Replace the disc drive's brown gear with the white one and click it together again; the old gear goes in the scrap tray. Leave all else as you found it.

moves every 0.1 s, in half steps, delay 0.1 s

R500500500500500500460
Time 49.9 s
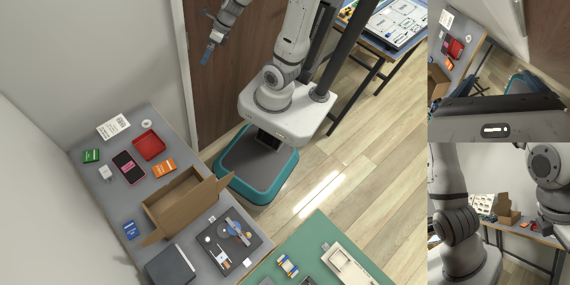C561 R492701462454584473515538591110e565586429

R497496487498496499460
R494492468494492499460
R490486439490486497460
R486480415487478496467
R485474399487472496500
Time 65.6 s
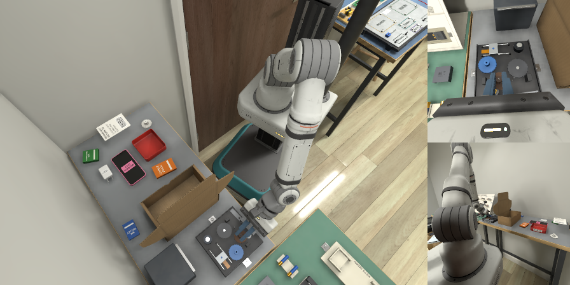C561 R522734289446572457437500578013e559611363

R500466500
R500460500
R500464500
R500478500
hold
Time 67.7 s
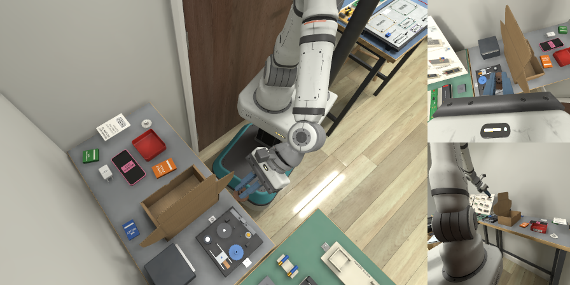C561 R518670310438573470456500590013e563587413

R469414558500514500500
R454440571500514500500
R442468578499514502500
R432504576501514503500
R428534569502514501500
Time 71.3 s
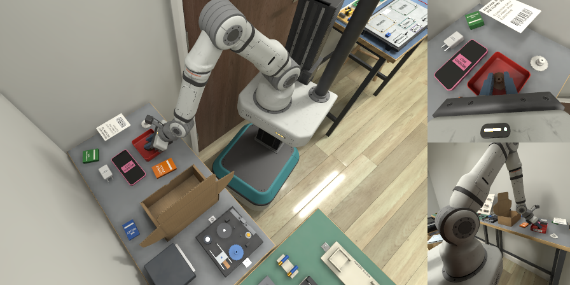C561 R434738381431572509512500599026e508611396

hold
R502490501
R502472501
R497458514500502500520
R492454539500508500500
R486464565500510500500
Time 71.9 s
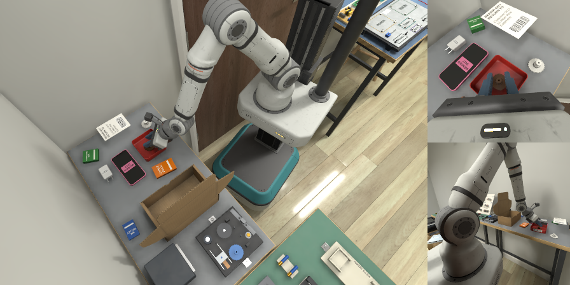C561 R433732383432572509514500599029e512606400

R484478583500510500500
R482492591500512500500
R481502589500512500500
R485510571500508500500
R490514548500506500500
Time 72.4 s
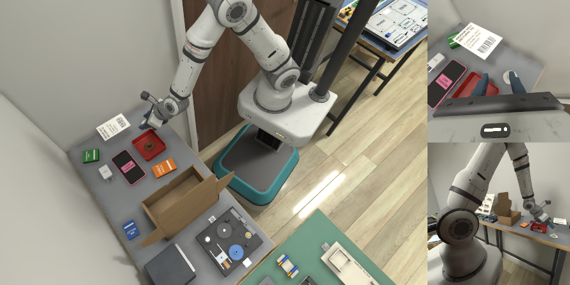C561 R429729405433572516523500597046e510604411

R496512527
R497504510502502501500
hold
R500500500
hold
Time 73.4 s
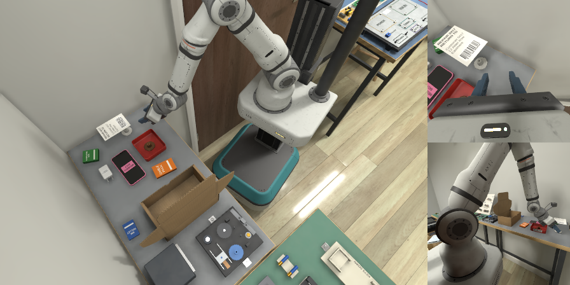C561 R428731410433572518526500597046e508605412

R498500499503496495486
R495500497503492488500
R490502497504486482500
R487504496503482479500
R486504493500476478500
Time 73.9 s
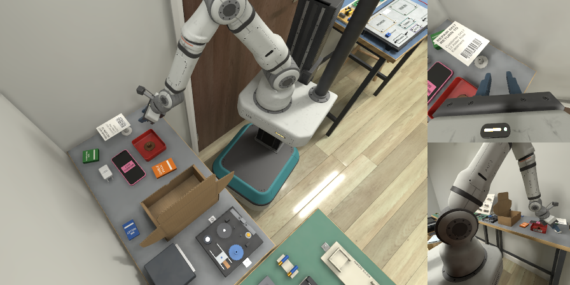C561 R426731409439578515518495598032e508605414

R487504491495472478500
R487502491493470483500
R487502491490468488500
R487502491487468494500
R486500493487468500500
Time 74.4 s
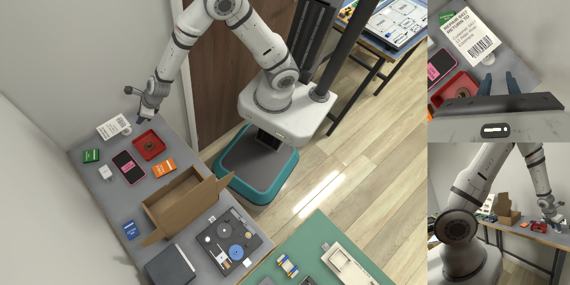C561 R423732407450586496492500600032e506605419

R487502494488468507500
R487502494487470514500
R486500493489470519500
R485498495493472523500
R490500493497474523500
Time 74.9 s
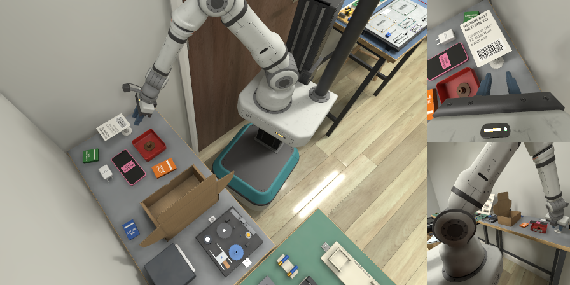C561 R419732405447580473465508593032e502608425

R492500494499478524500
R493500496501486521500
R496500498502492514500
R498500499501494507500
hold
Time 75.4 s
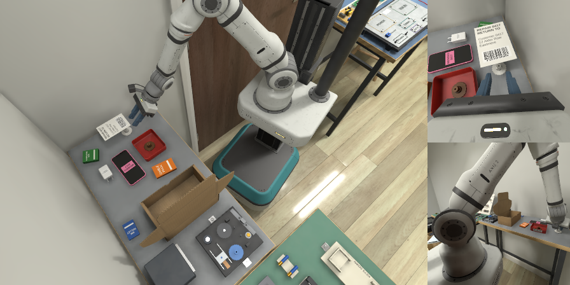C561 R417732404438570465451500587032e499610427

R500500500
hold
hold
hold
R493504496497498505494
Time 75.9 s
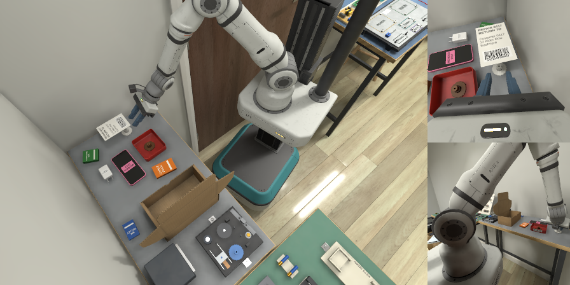C561 R417732404438570464450500587032e499610427

R484508492496496509500
R476512490494494513500
R473514487494494513500
R474516485496496509500
R475518483
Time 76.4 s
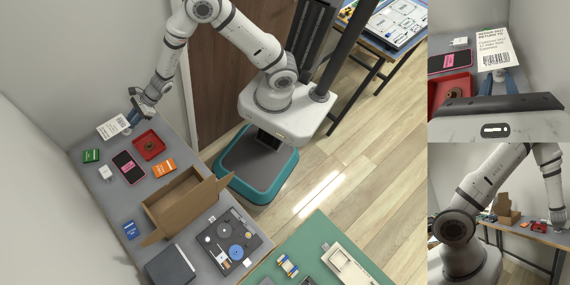C561 R411736401434562458446500584026e493616427

R478516485499498502500
R483514489
R489508495
hold
hold
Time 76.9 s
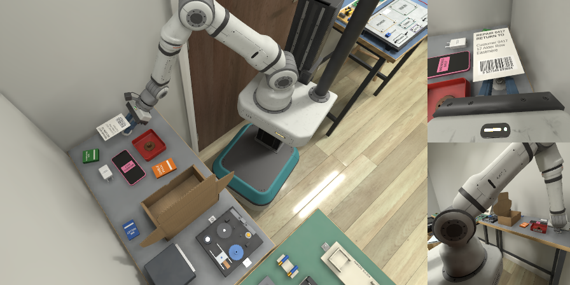C561 R408739398434561457446500584026e490619425

R502500501500500500474
hold
hold
hold
hold
hold
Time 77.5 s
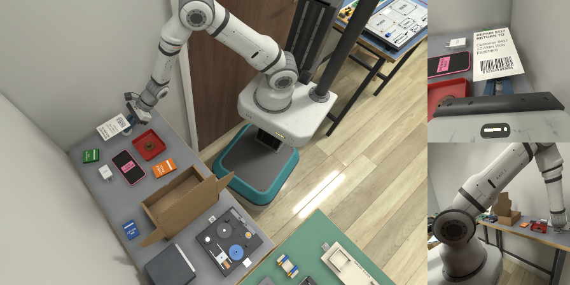C561 R408739398434561457446500584012e490619425

R502498501
R510492507
R520484514
R530478521
R536476522
R531478518
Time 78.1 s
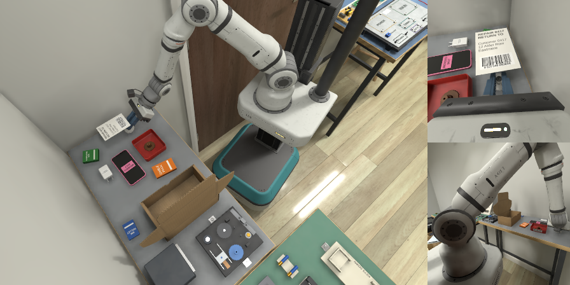C561 R412736401434561458446500584012e492616427

R524484514
R513492509
hold
R500500500
hold
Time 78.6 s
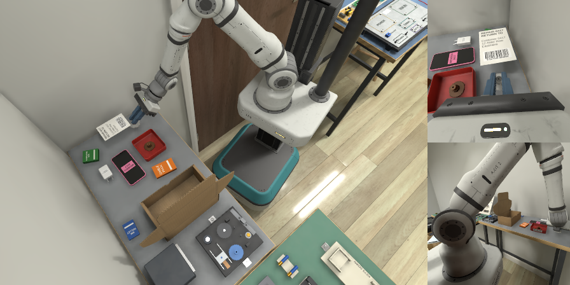C561 R417732404434561457446500584012e497612429

R502498501
R515490510504500497500
R531478518510500494500
R553458519512500495500
R569440514509498495500
R576432491500496496500
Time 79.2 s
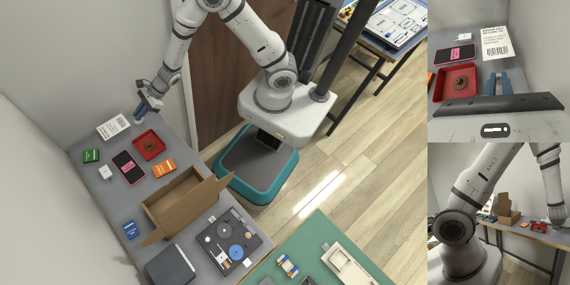C561 R423728407435565461446497584012e504606430

R573432465493494496500
R569438445490492497500
R566442434491492496500
R565446427494492495500
R564450424498494495500
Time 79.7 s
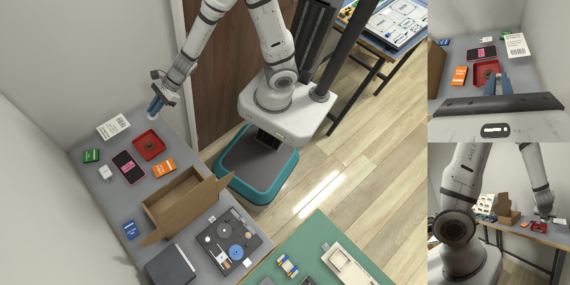C561 R442711398439566455442502581012e527593427

R563452422502496496500
R563452422504496495500
R562452424506498496500
R563452426508500497500
R565452427510502498500
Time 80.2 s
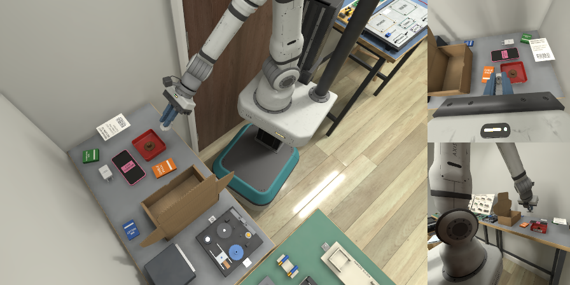C561 R460696375444569455439501579012e554586425

R566452430509502500500
R569454432507502499500
R573456433505502498500
R576458435504500497500
R580460437503500495500
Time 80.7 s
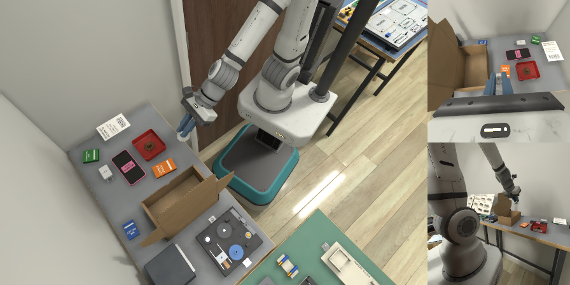C561 R479683357443573462441496581012e568586433

R584464439504498493500
R585468437502496492500
R585474435501496494500
R585478435501494494500
R584486430501494494500
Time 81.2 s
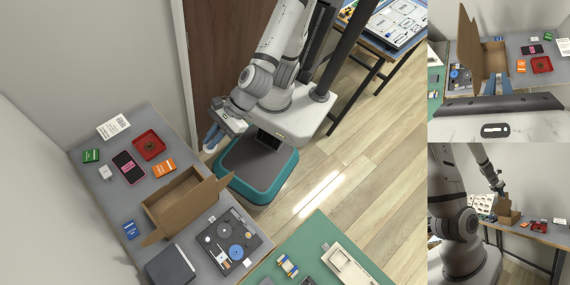C561 R499675342447576463440497580012e569586437

R578496423499494493500
R566510412496494498500
R552524407495494502500
R535542406493496505500
R520558410491496509500
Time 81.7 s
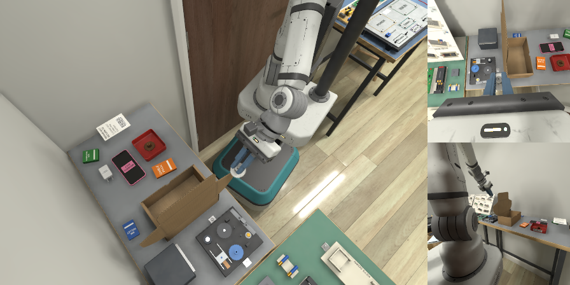C561 R519676319450576459436499577012e563586421

R507572417490496511500
R503582426490496511500
R500590436491496509500
R499596444492494507500
R501600452492494507500
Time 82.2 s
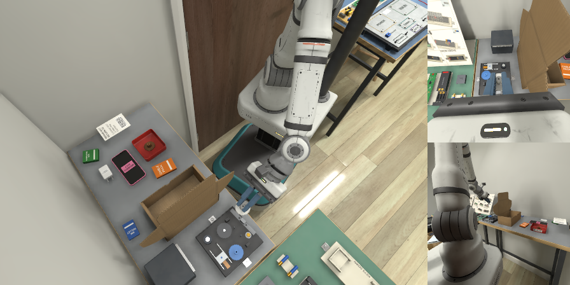C561 R521696299445568452434499575012e561593392

R504602460492496507500
R505598467493498505500
R506590474496500505500
R503568486498500504500
R503544495
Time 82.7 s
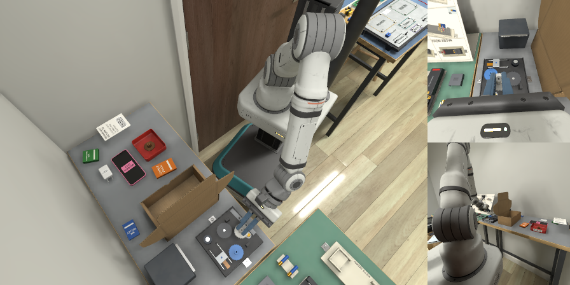C561 R522722290442562447432500574012e560606369

R499522502
hold
hold
hold
hold
hold
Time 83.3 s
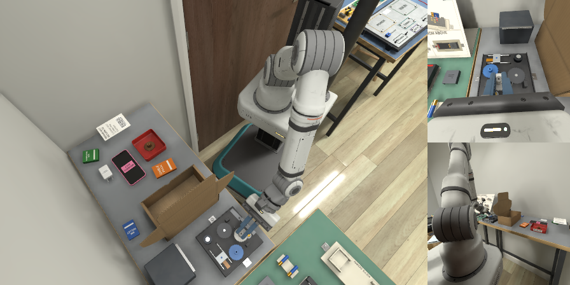C561 R522726289442562447432499573012e560608367

R502500501
R502502501
R502508501
R500510500
R500510500
R500510500
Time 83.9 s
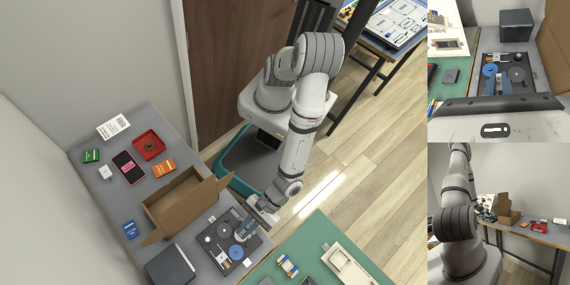C561 R523728289442562447432499574012e560609365

R500512500
R500512500
R500512500
R500512500
R500512500
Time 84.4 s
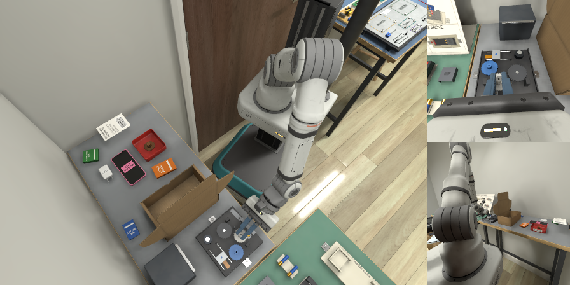C561 R523731289442562447432499574012e560611363

R500510500
R500510500
R500510500
hold
hold
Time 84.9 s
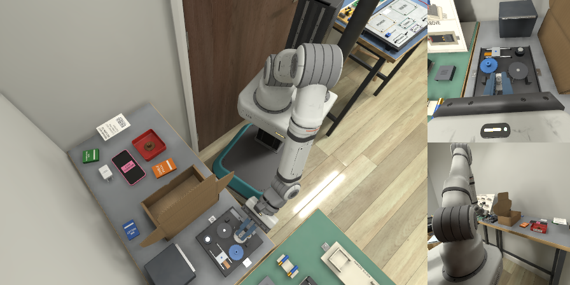C561 R523733289442562447432499574012e560613361

R500500500500500500511
hold
hold
hold
R500498500
R500480500
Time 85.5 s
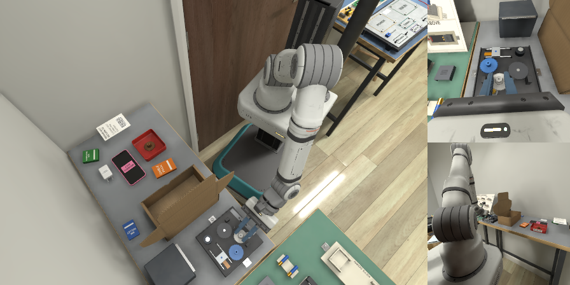C561 R523733289442562447432499574023e560613361

R500460500
R494458486502502496500
R486472464507506490500
R483488449511508487500
R484498447511506487500
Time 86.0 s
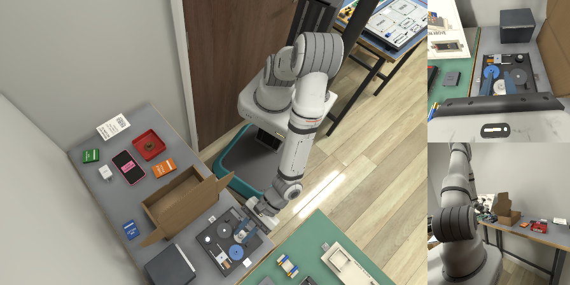C561 R521726284443566451434500575023e559610365

R487506458507504490500
R492508471504504493500
R495506487502502496500
hold
R500498500
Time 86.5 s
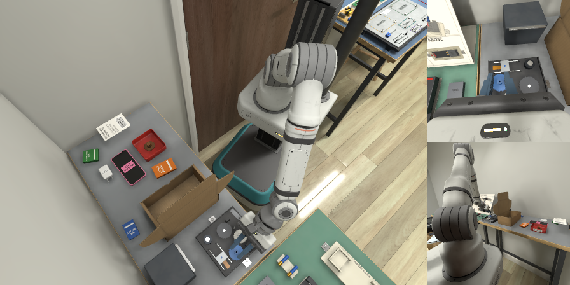C561 R518727276446572456437500578023e557613361

hold
R500500500
R499512502
R499526502
R499534502502500501500
R500532500
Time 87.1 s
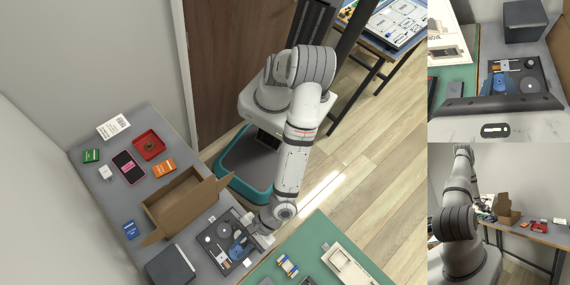C561 R518731277446572456437500578023e557615359

R500520500
hold
hold
R502500501500500500477
hold
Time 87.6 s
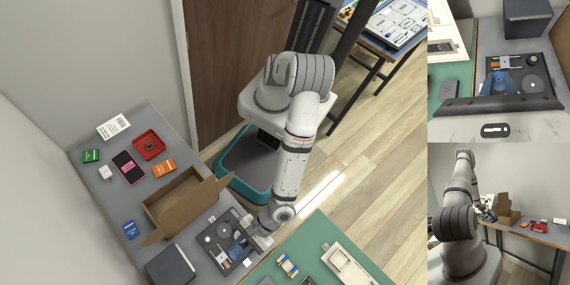C561 R518734277446572456437500578023e556617357

R500500500
hold
hold
hold
R500498500
R500484500
